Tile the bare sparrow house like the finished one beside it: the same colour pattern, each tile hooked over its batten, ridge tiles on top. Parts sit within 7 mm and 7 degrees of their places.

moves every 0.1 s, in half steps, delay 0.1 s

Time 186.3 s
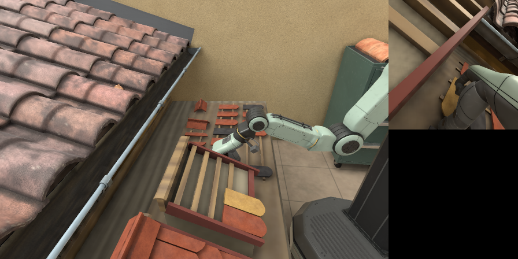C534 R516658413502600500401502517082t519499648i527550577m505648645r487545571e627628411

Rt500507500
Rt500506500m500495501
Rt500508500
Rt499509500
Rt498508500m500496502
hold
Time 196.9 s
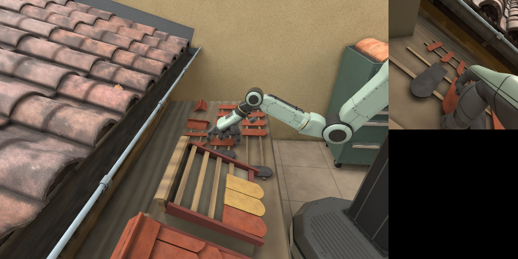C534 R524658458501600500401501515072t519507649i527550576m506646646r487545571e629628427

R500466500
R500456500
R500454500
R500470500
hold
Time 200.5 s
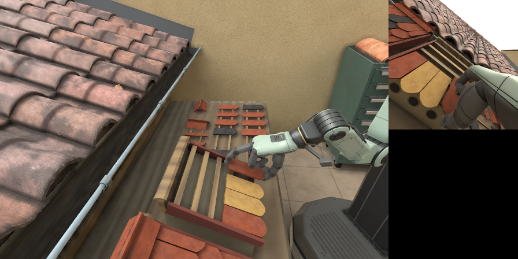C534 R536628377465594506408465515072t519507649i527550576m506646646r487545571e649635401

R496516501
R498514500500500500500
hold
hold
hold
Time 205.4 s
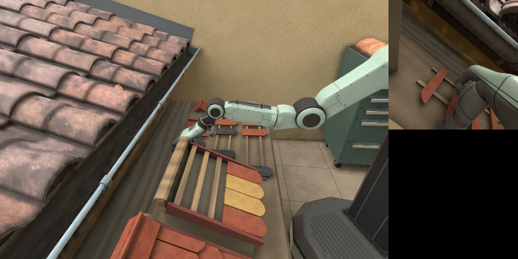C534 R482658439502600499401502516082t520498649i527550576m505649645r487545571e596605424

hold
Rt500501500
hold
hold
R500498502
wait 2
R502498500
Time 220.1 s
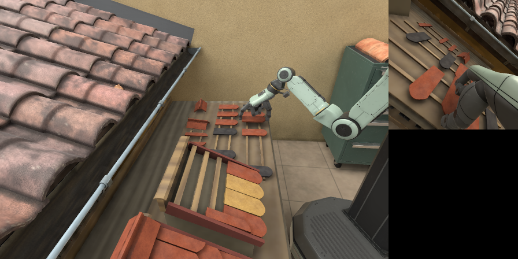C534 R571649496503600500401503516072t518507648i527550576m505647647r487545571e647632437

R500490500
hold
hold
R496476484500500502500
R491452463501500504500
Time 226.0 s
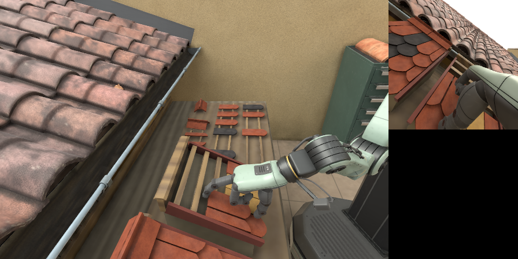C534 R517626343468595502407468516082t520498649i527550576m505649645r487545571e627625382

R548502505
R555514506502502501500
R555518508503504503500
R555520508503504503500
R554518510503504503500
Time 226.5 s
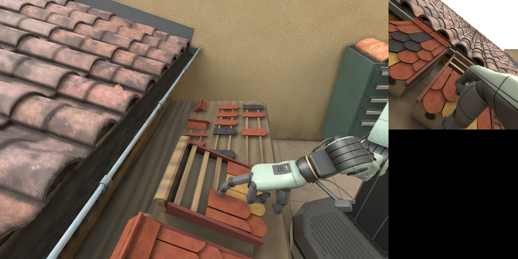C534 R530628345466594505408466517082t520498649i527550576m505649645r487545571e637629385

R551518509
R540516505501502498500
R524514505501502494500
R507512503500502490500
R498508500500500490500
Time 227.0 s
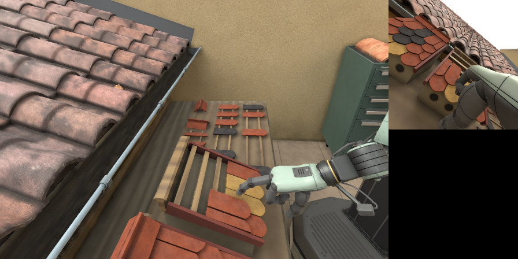C534 R542632347466594507408465519082t520498649i527550576m505649645r487545571e646633389

R498504499
R497500497
R498500492
R498500490
R498500492
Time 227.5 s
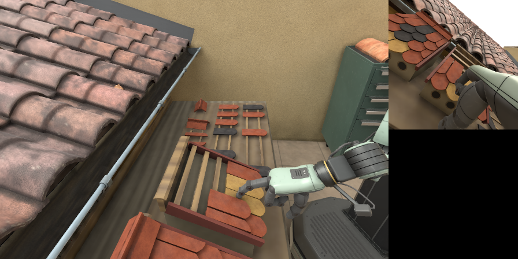C534 R541634345470595507407469519082t520498649i527550576m505649645r487545571e644632388

hold
Rm501499500
hold
R500498500
R502494501500500502500
R507490504501500506500
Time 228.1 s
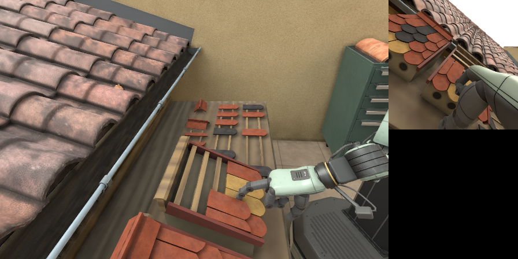C534 R541633345470595507407469519082t520498649i527550576m505648645r487545571e644632387

R509488504502500508500
R508488500502500510500
R504492499
hold
hold
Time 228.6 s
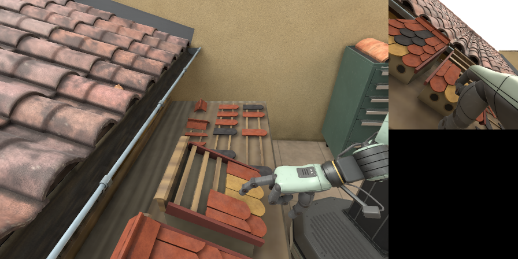C534 R543630345464593508409463519082t520498649i527550576m505648645r487545571e646633388

R500500500
R501498504
R506490517500500498500
R512482536499500496500
R518474561498498490500
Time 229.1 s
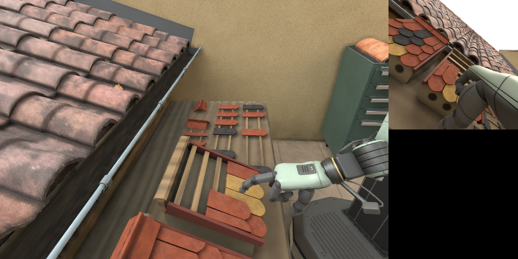C534 R543629348465593508409464519082t520498649i527550576m506648645r487545571e646633389

R521470583497498486500
R520472596498498482500
R519482600497498480500
R515494601497498480500
R513506602497498480500
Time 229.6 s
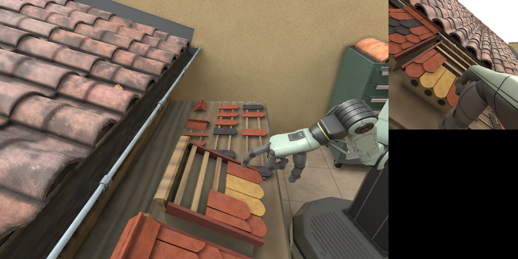C534 R550623372479598504404478518082t520498649i527550576m506648645r487545571e646634396

R511518600497498480500
R506532597498500482500
R500550588500500484500
R497564577501500487500
R496578561500500490500
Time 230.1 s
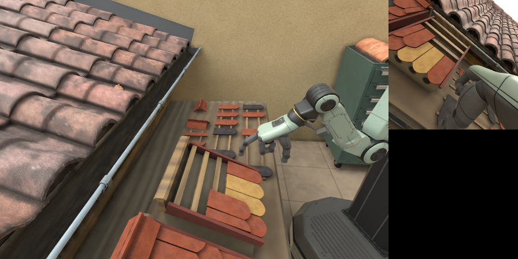C534 R553632397495600501401495516082t520498649i527550576m506648645r487545571e647635405

R496588544500500492500
R496580526501500496500
R498564511500500498500
R500534500
R500510498
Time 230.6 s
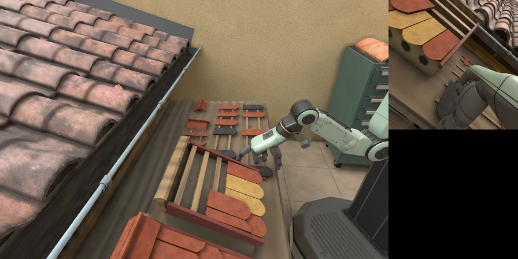C534 R552652406502600500401502516082t520498649i527550576m506648645r487545571e656637409

hold
R500500500
R500502500
R498512500
R499522502
R499526502
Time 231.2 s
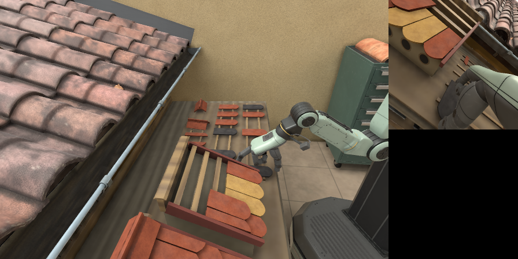C534 R552653406501600500401501516082t520498649i527550576m506648645r487545571e657637409

R500524500
R500514500
hold
hold
Rt499507500m500495502
hold
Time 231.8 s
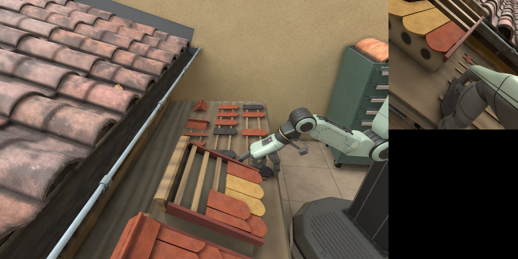C534 R552658406501600500401501516082t520498649i527550576m506648645r487545571e660637409

hold
Rt501507500m500495502
Rt501509500m499495501
Rt501510500
Rt500510500
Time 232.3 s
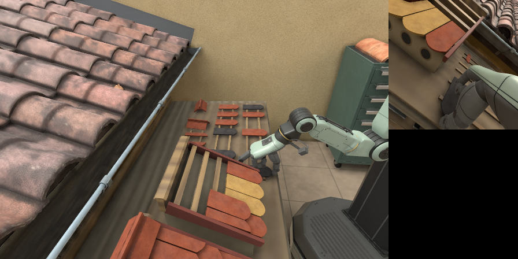C534 R552658406501600500401501516073t520505648i527550576m505644647r487545571e660637409

hold
Rt498507500m500495502
Rt498506500
hold
hold
R500492500
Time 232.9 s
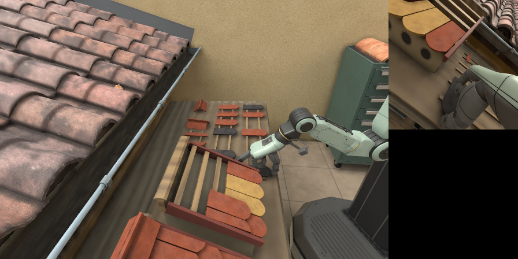C534 R552658406501600500401501516072t519507648i527550576m504646645r487545571e660637409

R500486500
R500476500
R500466500
R500456500
R500454500
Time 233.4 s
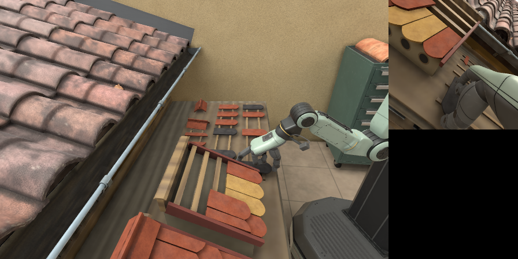C534 R552652406501600500401501516072t519507648i527550576m504646645r487545571e657637409

R500470500
hold
hold
hold
R497468495501500504500
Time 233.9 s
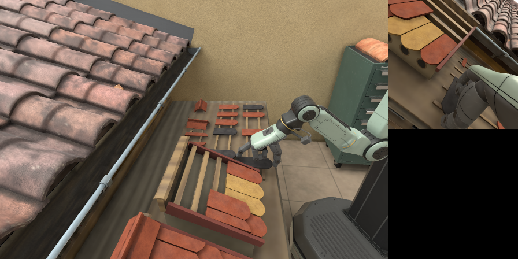C534 R552647406501600500401501516072t519507648i527550576m504646645r487545571e654637409

R493436487502500508500
R483418471503500514500
R474414457506498517500
R466418440507498521500
R460430431505500521500
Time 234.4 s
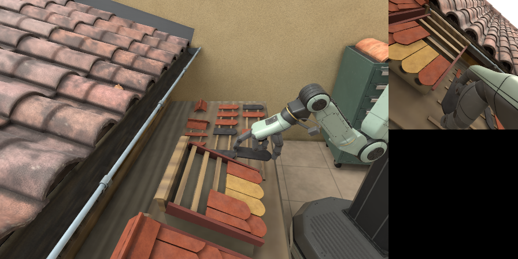C534 R546626397487599504402487515072t519507648i527550576m504646645r487545571e643634405

R455444422505500521500
R452456417505500519500
R449472411504500518500
R448486407502498516500
R450502407501498514500
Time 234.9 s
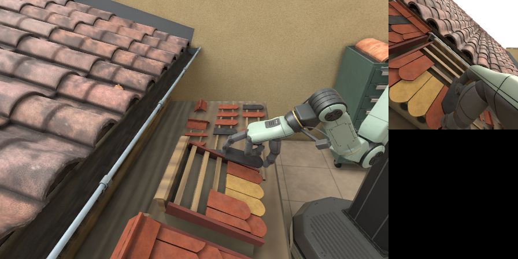C534 R531616374471595509406470514072t519507648i527550576m504646645r487545571e634630394

R453514410502500510500
R461522429501500506500
R472522451499498504500
R489516478
R497504497499500502500
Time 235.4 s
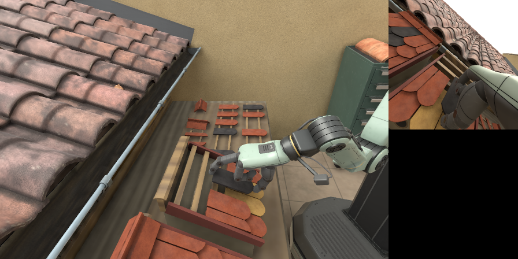C534 R522620358466594510407465513072t519507648i527550576m504646645r487545571e630628387

R500500502
hold
hold
hold
R498506500500500498500
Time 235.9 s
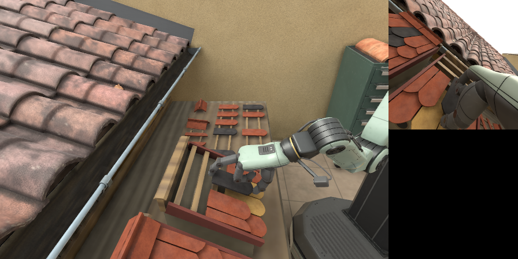C534 R521620358465593509408464514072t519507648i527550576m504646645r487545571e631628387

R494512501499500494500
R492516500498500492500
R492518500499500494500
R496516501
R498514500
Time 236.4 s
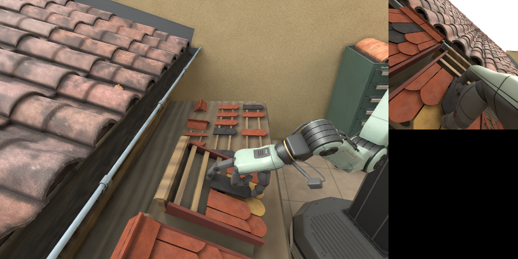C534 R520624358470595508406469514072t519507648i527550576m504646645r487545571e629627387

hold
R500502500
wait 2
Rt503494500m500503499
Rt503493500m500504498
Rt503493500m500504498
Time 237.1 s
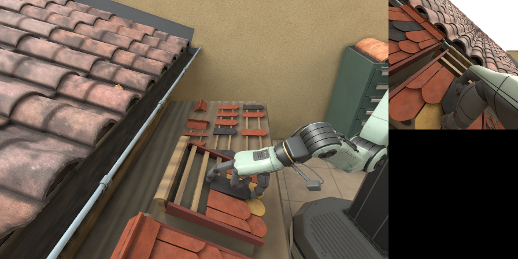C534 R520626358470595508406469514075t520505648i527550576m504647645r487545571e630627388

Rt500495500m500502499
Rt499498500m501499501
Rt498499500
Rt499499500
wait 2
R511480512500500498500
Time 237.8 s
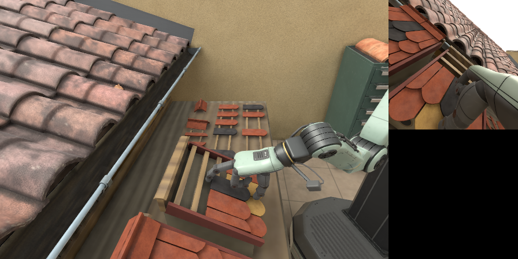C534 R520626358470595508406469514082t520498648i527550576m505649645r487545571e630627388

R523464528t500501500
R534468558
R542482585500500498500
R544494601
R540504604501500496500
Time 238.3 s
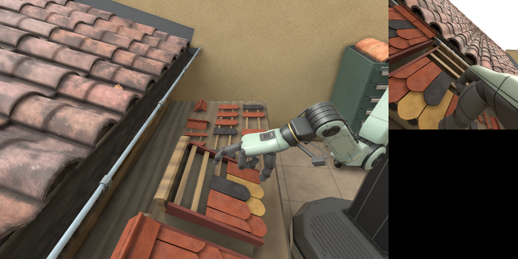C534 R528619372470595508406470514082t520499648i527550576m505649645r487545571e633630393

R538510604
R538512602499502496500
R538514602499502494500
R536516604501500494500
R536518603501500494500
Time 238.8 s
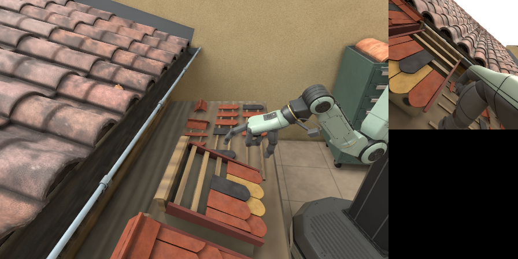C534 R540622400474596507405473514081t520499648i527550576m505649645r487545571e644635405

R536520603499500494500
R534522601498500492500
R534524601500502492500
R534526601500502490500
R532528601500500490500
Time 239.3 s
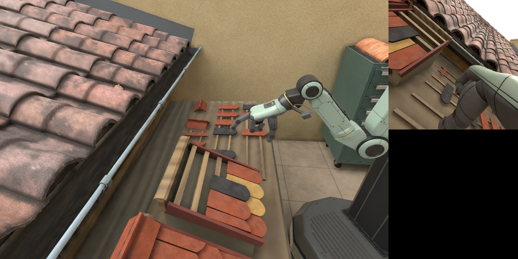C534 R550629428480598505403480515081t520499648i527550576m505649645r487545571e653637412

R532532601499500488500
R531534600497502486500
R529536600497502486500
R529538598499500486500
R528544594498500484500
